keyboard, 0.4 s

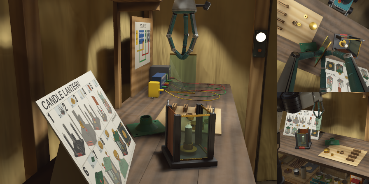R 154 96 997, 0 100 0, -31 0 -95, 0, tips 0 -7 199, 3 4 199, -5 4 198. Camera 402, 0 22 98, 100 0 0

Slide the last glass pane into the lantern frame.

> a4 r20 s63 q16 z27
